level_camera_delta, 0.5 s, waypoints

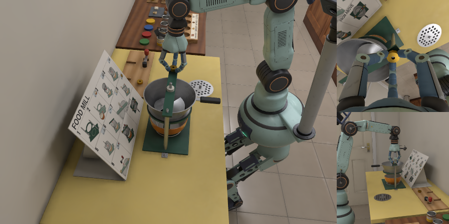R 44 651 895, 0 100 0, 94 1 33, 23, tips 0 -20 146, 18 10 146, -16 9 147. Base. Camera 882, 3 71 70, 100 -4 0

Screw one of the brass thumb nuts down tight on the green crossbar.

R501500500500440500510t500496500i504502500m496502500 B500500500
